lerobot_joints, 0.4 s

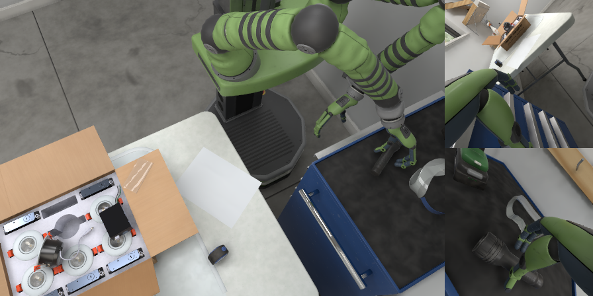R joints -29 53 9 104 75 -36 -85, 607 116 986, 13 -15 -98, 91 40 6, 62, tips 15 2 146, 23 79 144, 6 79 144. L joints -6 52 -13 144 -54 -44 -45, 387 83 852, 25 -12 -96, -5 99 -13, 118, tips 15 27 141, 23 -110 144, 6 -110 144. Torso joints 576. Camera 768 -586 2061, -37 19 -91, 46 89 0
{"right_j1.pos": -29.1, "right_j2.pos": 53.0, "right_j3.pos": 8.7, "right_j4.pos": 104.1, "right_j5.pos": 74.9, "right_j6.pos": -36.2, "right_j7.pos": -84.6, "right_grip.pos": 53, "right_thumb_x.pos": 14.7, "right_thumb_y.pos": 2.0, "right_thumb_z.pos": 145.8, "right_index_x.pos": 22.8, "right_index_y.pos": 78.9, "right_index_z.pos": 144.2, "right_middle_x.pos": 6.0, "right_middle_y.pos": 79.2, "right_middle_z.pos": 144.0, "left_j1.pos": -6.5, "left_j2.pos": 51.6, "left_j3.pos": -12.8, "left_j4.pos": 143.6, "left_j5.pos": -53.8, "left_j6.pos": -44.4, "left_j7.pos": -44.6, "left_grip.pos": 100, "left_thumb_x.pos": 15.1, "left_thumb_y.pos": 27.5, "left_thumb_z.pos": 140.9, "left_index_x.pos": 23.1, "left_index_y.pos": -110.2, "left_index_z.pos": 143.8, "left_middle_x.pos": 6.1, "left_middle_y.pos": -110.3, "left_middle_z.pos": 143.7, "t1.pos": 575.8}

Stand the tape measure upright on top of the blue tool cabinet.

{"right_j1.pos": -29.2, "right_j2.pos": 45.1, "right_j3.pos": 9.4, "right_j4.pos": 105.8, "right_j5.pos": 84.6, "right_j6.pos": -36.5, "right_j7.pos": -94.6, "right_grip.pos": 67, "right_thumb_x.pos": 14.8, "right_thumb_y.pos": -6.7, "right_thumb_z.pos": 144.0, "right_index_x.pos": 22.8, "right_index_y.pos": 87.4, "right_index_z.pos": 144.2, "right_middle_x.pos": 5.9, "right_middle_y.pos": 87.7, "right_middle_z.pos": 144.0, "left_j1.pos": -6.5, "left_j2.pos": 51.6, "left_j3.pos": -12.8, "left_j4.pos": 143.6, "left_j5.pos": -53.8, "left_j6.pos": -44.4, "left_j7.pos": -44.6, "left_grip.pos": 100, "left_thumb_x.pos": 15.1, "left_thumb_y.pos": 27.5, "left_thumb_z.pos": 140.9, "left_index_x.pos": 23.2, "left_index_y.pos": -110.2, "left_index_z.pos": 143.8, "left_middle_x.pos": 6.1, "left_middle_y.pos": -110.3, "left_middle_z.pos": 143.7, "t1.pos": 575.7}
